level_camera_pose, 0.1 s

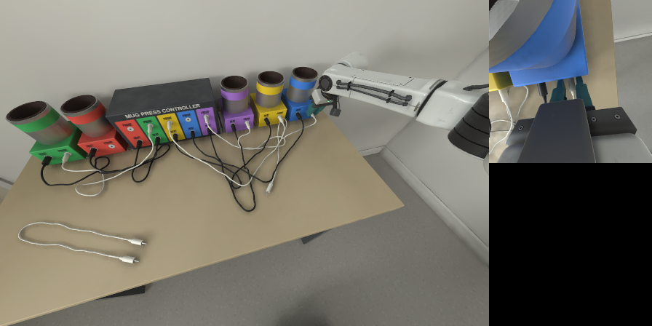R 294 444 590, -9 94 34, 97 0 25, 23. Base. Head -14 54. Camera 496, 0 81 58, 100 0 0
R573611397491594534597500525023 B500500500 E500500

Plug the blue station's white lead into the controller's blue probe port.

R574611397491593535597500525023 E499500
